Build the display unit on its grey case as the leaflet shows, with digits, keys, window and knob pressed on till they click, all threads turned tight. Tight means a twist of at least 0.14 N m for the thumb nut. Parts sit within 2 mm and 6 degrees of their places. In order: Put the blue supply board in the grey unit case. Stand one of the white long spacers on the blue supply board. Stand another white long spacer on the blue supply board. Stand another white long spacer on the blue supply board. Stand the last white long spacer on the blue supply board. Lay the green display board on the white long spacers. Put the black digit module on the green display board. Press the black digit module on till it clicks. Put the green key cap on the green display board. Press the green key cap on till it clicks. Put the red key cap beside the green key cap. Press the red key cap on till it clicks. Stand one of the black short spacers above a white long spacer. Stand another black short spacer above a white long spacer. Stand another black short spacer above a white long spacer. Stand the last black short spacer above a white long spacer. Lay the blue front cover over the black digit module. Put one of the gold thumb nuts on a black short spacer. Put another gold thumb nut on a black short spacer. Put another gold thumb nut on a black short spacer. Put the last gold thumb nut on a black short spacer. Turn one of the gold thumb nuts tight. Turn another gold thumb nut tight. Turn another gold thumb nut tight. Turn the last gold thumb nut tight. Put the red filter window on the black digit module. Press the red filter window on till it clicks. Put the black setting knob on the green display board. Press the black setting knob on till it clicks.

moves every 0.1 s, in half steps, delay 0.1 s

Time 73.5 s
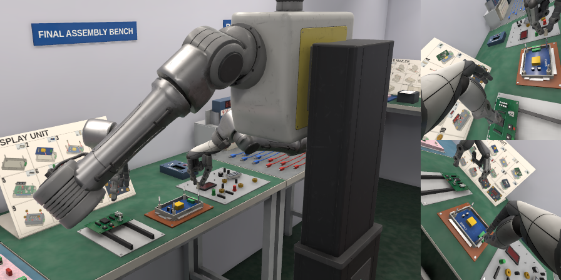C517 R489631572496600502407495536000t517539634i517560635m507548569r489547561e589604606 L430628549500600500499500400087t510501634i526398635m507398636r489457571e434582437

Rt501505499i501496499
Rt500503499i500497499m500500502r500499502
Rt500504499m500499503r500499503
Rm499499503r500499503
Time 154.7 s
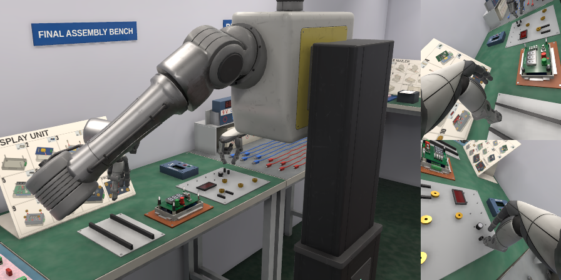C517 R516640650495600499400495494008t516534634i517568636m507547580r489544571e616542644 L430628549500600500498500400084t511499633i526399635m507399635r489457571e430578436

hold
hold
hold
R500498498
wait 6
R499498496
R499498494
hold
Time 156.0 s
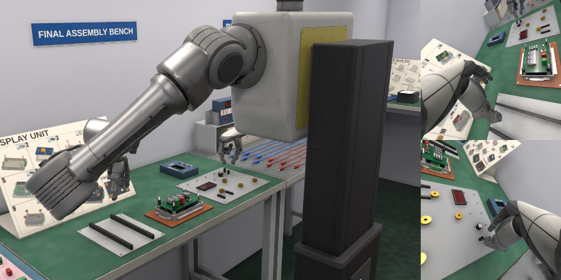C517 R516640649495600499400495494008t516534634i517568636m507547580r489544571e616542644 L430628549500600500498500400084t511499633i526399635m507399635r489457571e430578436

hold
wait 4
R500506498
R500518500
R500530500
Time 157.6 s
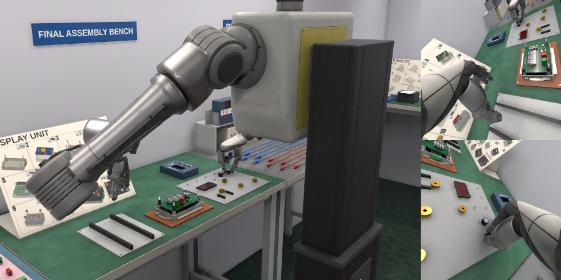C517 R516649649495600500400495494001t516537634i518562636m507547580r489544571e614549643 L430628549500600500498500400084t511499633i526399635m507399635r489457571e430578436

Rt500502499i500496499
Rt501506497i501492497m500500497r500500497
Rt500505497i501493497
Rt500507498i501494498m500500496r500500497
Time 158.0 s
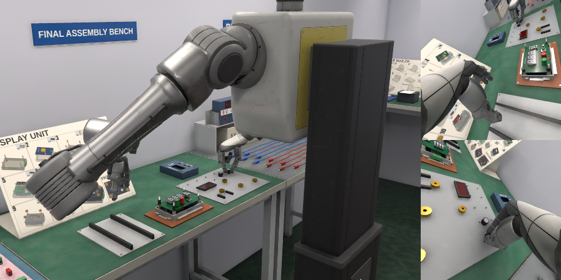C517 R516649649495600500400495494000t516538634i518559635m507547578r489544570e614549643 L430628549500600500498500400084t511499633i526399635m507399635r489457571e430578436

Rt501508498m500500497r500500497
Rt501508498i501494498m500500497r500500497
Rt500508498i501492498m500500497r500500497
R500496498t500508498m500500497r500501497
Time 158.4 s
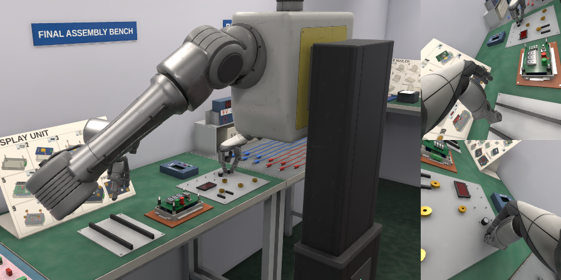C517 R516649649495600500400495494000t517539634i518560635m507548574r489544565e614549643 L430628549500600500498500400084t511499633i526399635m507399635r489457571e430578436

R499486496t500508498m500500497r500501497
R496474489500498500500
R485464469t500508497m500500497r500501498
R470464446500496500500
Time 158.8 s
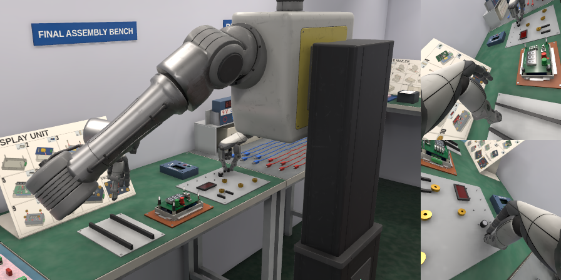C517 R515646648495600500400495493000t517538634i517559636m507548571r489545562e615548643 L430628549500600500498500400084t511499633i526399635m507399635r489457571e430578436

R456466422500496500500t500508497m500501497r500501498
R447466406500496500500t500508498r500501499
R442468399500496500500t500508498
R440472397500494500500t500508498
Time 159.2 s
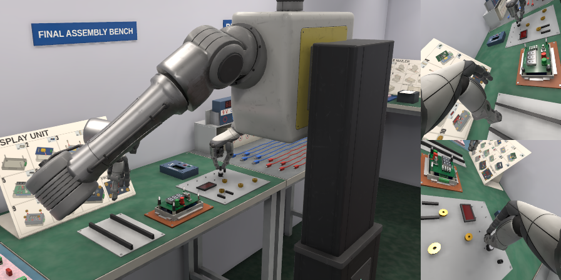C517 R504638630495600500401495490000t517538634i517559636m507549568r489546560e612556641 L430628549500600500498500400084t511499633i526399635m507399635r489457571e430578436

R440474397500494500500t500508497
R440476397500494500500t500508497e440554492
R442478397498494502500t500508497e433554489
R442480395498494502500t500508498e427556486
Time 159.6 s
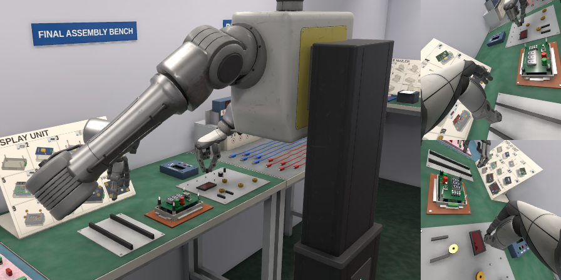C517 R492634609495600499401495486000t517538634i517559636m507549568r489546560e601567639 L430628549500600500498500400084t511499633i526399635m507399635r489457571e430578436

R442482395500494500500t500508498
R442484397500494500500t500508498
R450492411t500508498
R459500428500496500500t500508498
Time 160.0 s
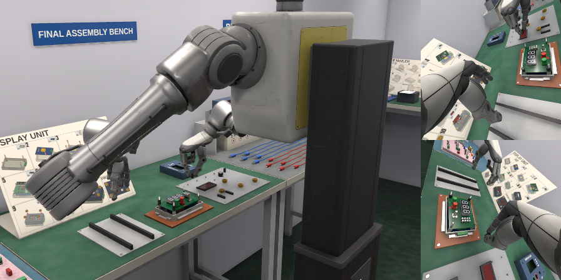C517 R481631590495600499402495483000t517538634i517559636m507549568r489546560e589577636 L430628549500600500498500400084t511499633i526399635m507399635r489457571e430578436

R475508453t500508497
R488514476t500509497
R500512490t500508497
Rt500508498
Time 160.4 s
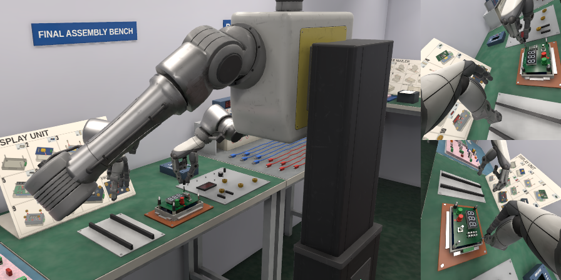C517 R476633582496600499402495481000t517538634i517559636m507549568r489546560e580584631 L430628549500600500498500400084t511499633i526399635m507399635r489457571e430578436

R502500500t500508498
Rt500508498
Rt500508498
Rt500508498
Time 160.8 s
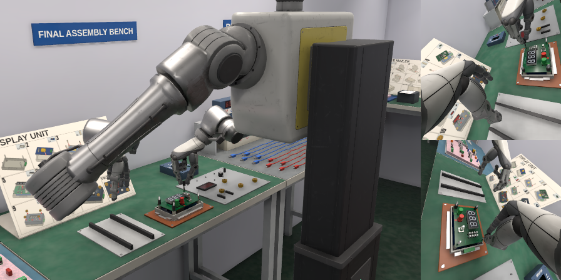C517 R476634582495600499402495481000t517538634i517559636m507549568r489546560e580584630 L430628549500600500498500400084t511499633i526399635m507399635r489457571e430578436

Rt500508497
Rt500508497
Rt500508497
Rt500508498
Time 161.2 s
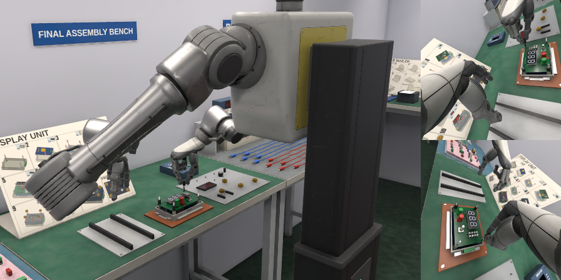C517 R476634582495600499402495481000t517538634i517559636m507549568r489546560e580584630 L430628549500600500498500400084t511499633i526399635m507399635r489457571e430578436

Rt500508498
Rt500508498
Rt500508498
R502500500t500508498
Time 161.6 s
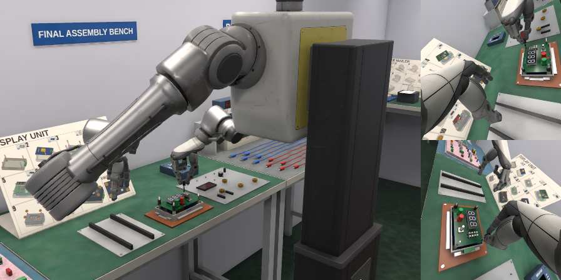C517 R476634582495600499402495481000t517538634i517559636m507549568r489546560e580584630 L430628549500600500498500400084t511499633i526399635m507399635r489457571e430578436

R504500503t500508497
Rt500508497
R502498500t499508497
Rt499508498
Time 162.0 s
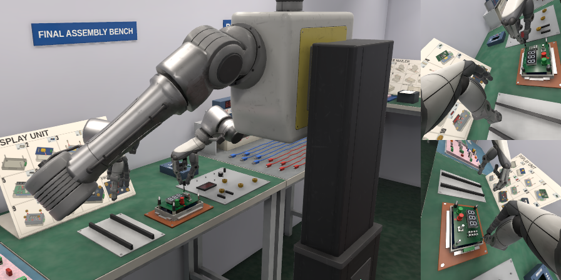C517 R476634582495600499402495481000t517538634i517559636m507549568r489546560e580584630 L430628549500600500498500400084t511499633i526399635m507399635r489457571e430578436

Rt499508498
Rt499508498
Rt499508498
Rt499508498
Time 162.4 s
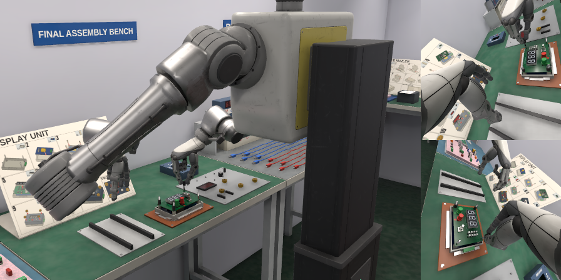C517 R476634582495600499402495481000t517538634i517559636m507549568r489546560e580584630 L430628549500600500498500400084t511499633i526399635m507399635r489457571e430578436

Rt499508497
Rt499509497
Rt499508497
Rt499508498
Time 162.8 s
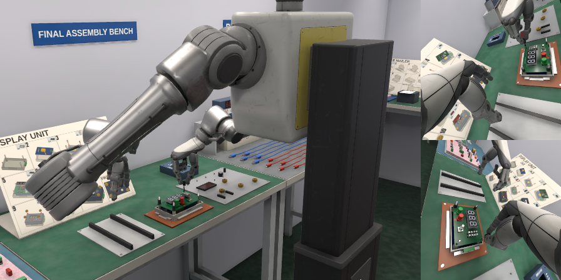C517 R476634582495600499402495481000t517538634i517559636m507549568r489546560e580584630 L430628549500600500498500400084t511499633i526399635m507399635r489457571e430578436

Rt499508498
Rt499508498
Rt499508497
Rt499508497
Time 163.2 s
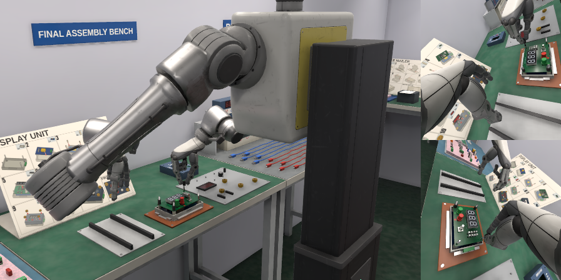C517 R476634582495600499402495481000t517538634i517559636m507549568r489546560e580584630 L430628549500600500498500400084t511499633i526399635m507399635r489457571e430578436

Rt499508497
Rt499508498
Rt499508498
Rt499508498
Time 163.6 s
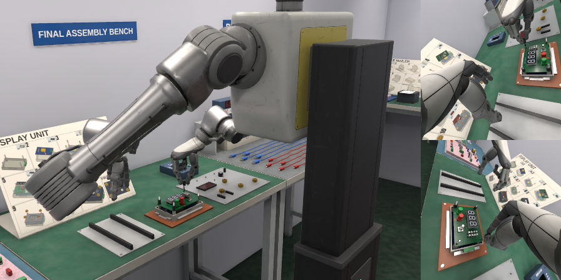C517 R476634582495600499402495481000t517538634i517559636m507549568r489546560e580584630 L430628549500600500498500400084t511499633i526399635m507399635r489457571e430578436

Rt499508498
R502502500t499508497
R500506500t499508497
R500510498t499508497
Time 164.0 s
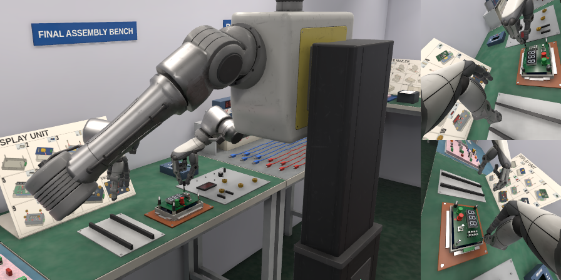C517 R476634582495600499402495481000t517538634i517559636m507549568r489546560e580584630 L430628549500600500498500400084t511499633i526399635m507399635r489457571e430578436

R502510498t499508498
R504510499t499508498
R502510500t499508498
R502510500t499508498
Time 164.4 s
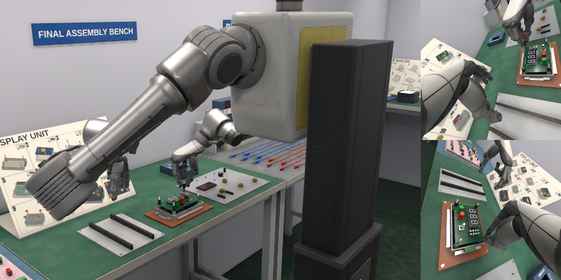C517 R476636582495600499402495481000t517538634i517559636m507549568r489546560e581585630 L430628549500600500498500400084t511499633i526399635m507399635r489457571e430578436

R502510500t499508498
R502510498t499508497
R502510498t499508497
R502510498t499508497
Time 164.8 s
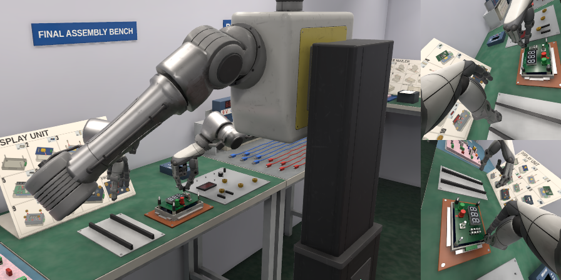C517 R476639582495600499402495481000t517538634i517559636m507549568r489546560e581586628 L430628549500600500498500400084t511499633i526399635m507399635r489457571e430578436

R502510498t499508498
R502508500t499508498
Rt499508498
Rt499508498
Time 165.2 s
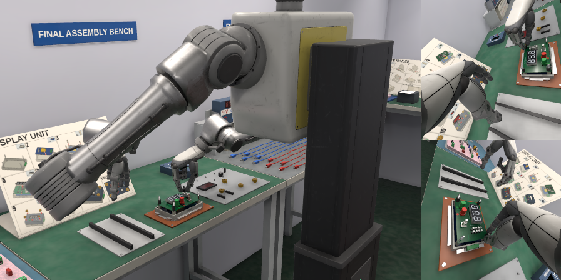C517 R476641582495600499402495481000t517538634i517559636m507549568r489546560e581587628 L430628549500600500498500400084t511499633i526399635m507399635r489457571e430578436

R502498498t499508498
Rt499508497
Rt500504499i501496499
Rt500499500i500499500
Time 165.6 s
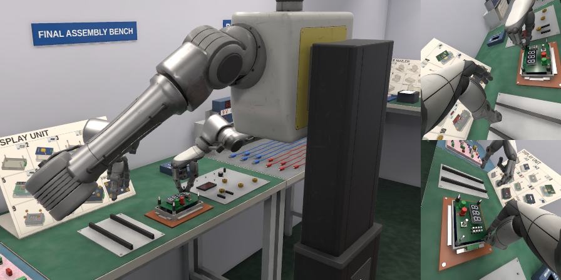C517 R476641582495600499402495481000t517538634i517559636m507549568r489546560e581587628 L430628549500600500498500400084t511499633i526399635m507399635r489457571e430578436

Ri500501500
hold
Rt500499500i500501500
Ri500501500
